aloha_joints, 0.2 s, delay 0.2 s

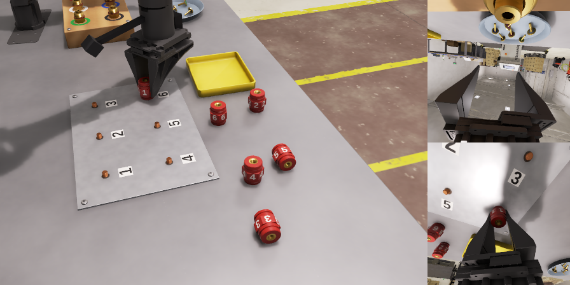R joints 39 33 85 62 90 -7, 346 -74 21, 0 1 -100, -73 69 0, 27. L joints -1 -39 155 1 86 -6, 358 296 106, 89 -6 -46, 10 99 7, 75. Camera 395 -759 435, 8 78 -63, 99 -12 -2
[-0.011, -0.674, 2.699, 0.024, 1.499, -0.112, 1.00, 0.682, 0.575, 1.482, 1.083, 1.566, -0.130, 0.36]

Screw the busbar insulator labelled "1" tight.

[-0.011, -0.674, 2.699, 0.024, 1.499, -0.112, 1.00, 0.589, 0.540, 1.538, 1.066, 1.567, 0.648, 0.32]
